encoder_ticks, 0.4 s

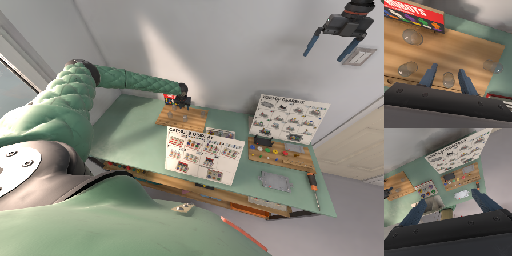R joints 105 44 -93 91 -80 97 -133, 851 -252 594, 0 0 -100, 0 -100 0, 110. L joints 77 51 -107 90 70 -56 58, 825 375 99, 19 3 -98, 16 -99 0, 51. Torso joints 867. Base. Head 22 52. Camera 137 29 838, 56 23 -79, 37 -93 0
3241,2548,992,3080,1142,3152,537,110,2926,2630,827,3077,2843,1408,2705,51,867,0,0,2048,2298,2639

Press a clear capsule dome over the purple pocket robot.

3241,2547,992,3079,1142,3152,536,110,2917,2661,829,2999,2868,1469,2602,51,866,0,0,2048,2298,2639
